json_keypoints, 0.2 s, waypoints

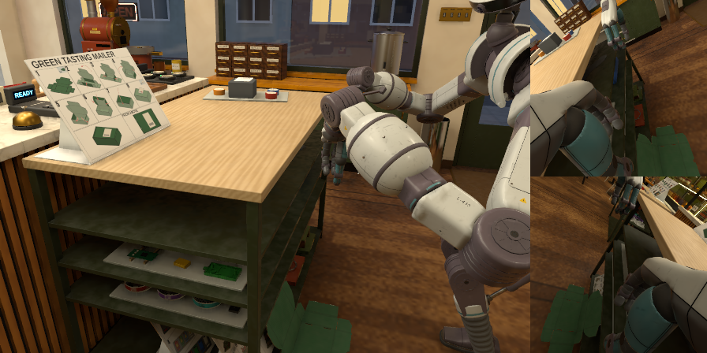R 579 -196 790, 0 0 -100, 34 94 0, 50, tips 21 23 153, 30 93 155, 6 93 154. L 573 242 816, -1 0 -100, -35 94 0, 50, tips 21 -23 153, 30 -93 154, 6 -93 154. Base. Camera 469 1294 1240, 26 -88 -39, -96 -29 1
{"right": {"points": [578.8, -196.1, 909.7, 566.7, -228.8, 789.8, 590.5, -163.4, 789.7], "thumb": [21.4, 22.7, 153.3], "index": [29.9, 92.5, 154.5], "middle": [5.9, 93.0, 154.1]}, "left": {"points": [574.0, 242.3, 936.2, 560.5, 274.6, 816.2, 584.6, 209.2, 816.2], "thumb": [21.1, -23.0, 153.2], "index": [29.6, -93.2, 154.4], "middle": [6.0, -93.1, 154.4]}, "base": [0.0, 0.0, 0.000]}

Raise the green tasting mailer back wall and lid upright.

{"right": {"points": [576.9, -196.1, 888.7, 566.6, -229.1, 768.6, 590.6, -163.1, 768.9], "thumb": [21.4, 22.2, 153.4], "index": [30.0, 93.4, 154.5], "middle": [6.1, 93.4, 154.1]}, "left": {"points": [574.3, 243.3, 916.2, 561.4, 274.9, 796.1, 585.3, 210.2, 796.3], "thumb": [21.2, -23.3, 153.2], "index": [29.6, -93.3, 154.4], "middle": [6.0, -92.7, 154.3]}, "base": [-0.1, 0.1, 0.000]}
